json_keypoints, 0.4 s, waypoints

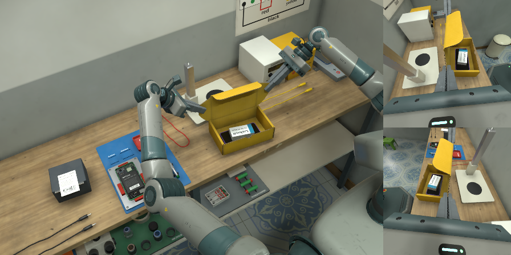R 700 -292 148, 15 73 -67, 98 -22 -2, 2. L 754 -17 148, -6 -74 -67, -100 8 1, 2. Base. Camera -54 480 1081, 59 -33 -74, -54 -84 -6
{"right": {"points": [681.1, -379.1, 227.9, 688.8, -289.4, 147.8, 710.2, -294.2, 147.4]}, "left": {"points": [761.4, 71.6, 228.4, 743.3, -16.3, 148.0, 765.0, -17.9, 147.8]}, "base": [0.0, 0.0, 0.000]}

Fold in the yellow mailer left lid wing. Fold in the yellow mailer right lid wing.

{"right": {"points": [670.5, -376.6, 227.4, 688.3, -288.5, 147.3, 707.2, -294.9, 147.0]}, "left": {"points": [747.6, 71.9, 227.7, 739.8, -17.8, 147.6, 760.2, -17.2, 147.6]}, "base": [0.0, -0.1, 0.000]}
